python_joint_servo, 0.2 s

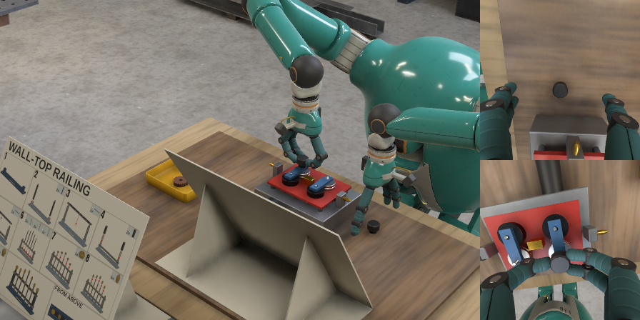R joints 152 51 -104 104 124 -75 162, 447 -34 109, -2 1 -100, 2 -100 -1, 18, tips 0 -20 130, 12 16 131, -12 15 131. L joints 137 75 -95 125 -71 79 84, 415 164 59, 0 1 -100, 99 15 1, 126, tips 0 75 146, 12 -74 147, -12 -74 147. Torso joints 362. Base. Camera 1591 1067 1082, -56 -65 -52, -76 65 1
right.servo_j([2.648, 0.895, -1.811, 1.814, 2.164, -1.310, 2.834])
right.gripper.move(0.018)
right.move_thumb(0.000, -0.020, 0.130)
right.move_index(0.012, 0.016, 0.131)
right.move_middle(-0.012, 0.015, 0.131)
left.servo_j([2.397, 1.314, -1.664, 2.187, -1.245, 1.386, 1.465])
left.gripper.move(0.126)
left.move_thumb(0.000, 0.075, 0.146)
left.move_index(0.012, -0.074, 0.147)
left.move_middle(-0.012, -0.074, 0.147)
torso.move(0.362)
base.move(0.000, 0.000, 0.000)

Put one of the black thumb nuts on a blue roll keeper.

right.servo_j([2.630, 0.901, -1.781, 1.814, 2.151, -1.333, 2.712])
right.gripper.move(0.020)
right.move_thumb(0.000, -0.021, 0.130)
right.move_index(0.012, 0.018, 0.131)
right.move_middle(-0.012, 0.016, 0.131)
left.servo_j([2.397, 1.314, -1.664, 2.188, -1.245, 1.386, 1.466])
left.move_middle(-0.012, -0.073, 0.147)
